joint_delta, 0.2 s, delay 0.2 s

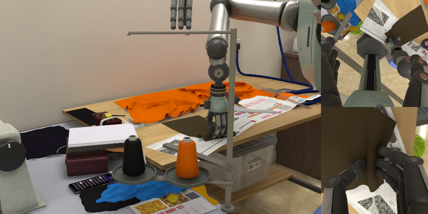R joints 101 28 -123 123 -61 -7 52, 399 -129 19, 1 0 -100, -62 78 -1, 17, tips 0 -24 145, 23 16 147, 0 10 147, -23 9 147. L joints 149 -2 -127 78 -70 66 -109, 512 2 434, 0 0 -100, 0 -100 0, 126, tips 0 76 145, 23 -74 147, 0 -74 147, -23 -74 147. Torso joints 668. Camera 392 1270 526, 15 -95 -28, -99 -15 -2

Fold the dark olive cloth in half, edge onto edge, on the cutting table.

R496500497497502496496490t500501500i500491499m500491500r500492499 L500498498498500502499500
